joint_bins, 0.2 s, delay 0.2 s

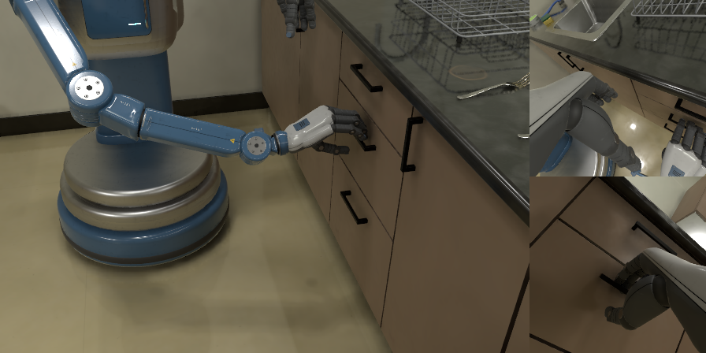R joints 55 -17 -94 54 16 25 41, 531 583 122, -3 84 -54, -2 54 84, 43, tips 21 35 177, 30 100 179, 6 98 178, -18 100 173, -39 103 155. L joints 1 121 8 139 -66 100 18, 387 474 398, 26 6 -96, 82 -54 19, 136, tips 21 15 175, 30 -148 177, 6 -149 178, -18 -150 173, -40 -147 146. Torso joints 75. Camera 1848 59 933, -81 18 -55, 22 98 -1

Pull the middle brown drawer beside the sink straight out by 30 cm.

127 141 130 145 127 124 126 79 128 128 128 128 128 128 128 128 128 128 127 128 128 128 128 128 128 129 128 128 128 128 255 128 128 128 128 128 128 128 128 128 128 128 128 128 128 128 128
